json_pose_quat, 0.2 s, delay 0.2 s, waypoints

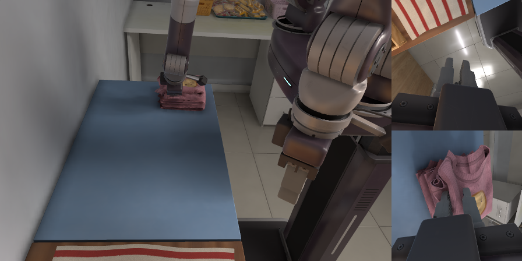R 396 -286 853, 1 -66 -75, 1 -75 66, 22. L 221 353 1050, -1 0 -100, -57 -82 1, 15. Base. Camera 410 660 1391, -9 -79 -60, -100 5 7
{"right": {"position": [0.396, -0.286, 0.853], "rotation": [0.354, 0.935, 0.007, 0.001], "gripper": 0.022}, "left": {"position": [0.221, 0.353, 1.050], "rotation": [0.002, 0.955, -0.298, -0.002], "gripper": 0.015}, "base": [0.000, 0.000, 0.000]}

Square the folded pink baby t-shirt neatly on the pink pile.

{"right": {"position": [0.396, -0.283, 0.855], "rotation": [0.358, 0.934, 0.008, -0.002], "gripper": 0.013}, "left": {"position": [0.221, 0.352, 1.050], "rotation": [0.001, 0.954, -0.299, -0.003]}, "base": [0.000, 0.000, 0.001]}
